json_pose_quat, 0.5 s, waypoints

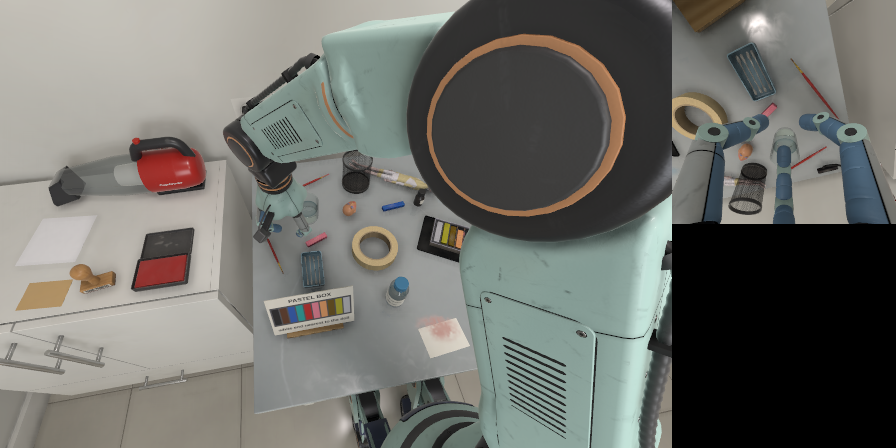R 415 234 119, 8 -5 -100, 81 58 3, 41, tips 0 -28 146, 25 14 146, -25 14 147. Base. Head -10 56. Camera 54 198 635, 55 -10 -83, -17 -98 0
{"arm": {"position": [0.415, 0.234, 0.119], "rotation": [0.046, 0.457, 0.888, -0.004], "gripper": 0.041, "thumb": [0.000, -0.028, 0.146], "index": [0.025, 0.014, 0.146], "middle": [-0.025, 0.014, 0.147]}, "base": [0.000, 0.000, 0.000], "head": [-0.176, 0.976]}

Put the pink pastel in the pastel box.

{"arm": {"position": [0.455, 0.172, 0.077], "rotation": [-0.002, 0.562, 0.827, -0.003]}}
